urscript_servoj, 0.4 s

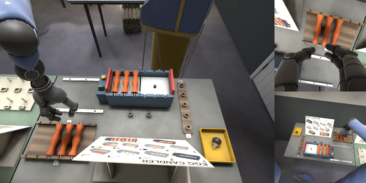R joints 113 39 -123 94 -66 12 -153, 862 -295 978, 11 4 -99, 44 -90 1, 30, tips 0 -27 176, 15 26 178, -15 25 178. Torso joints 693. Base. Camera 1013 112 1570, -52 -20 -83, -34 94 -2
servoj([1.9696, 0.6860, -2.1385, 1.6404, -1.1439, 0.2156, -2.6633])
rq_move(205)
set_thumb([0.000, -0.027, 0.176])
set_index([0.015, 0.026, 0.178])
set_middle([-0.015, 0.025, 0.178])
set_torso([0.693])
set_base([0.000, 0.000, 0.0000])

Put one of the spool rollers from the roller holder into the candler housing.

servoj([1.9214, 0.6234, -2.1584, 1.4540, -1.1156, 0.2602, -2.6932])
rq_move(204)
set_index([0.015, 0.025, 0.178])
set_base([0.000, 0.000, 0.0001])
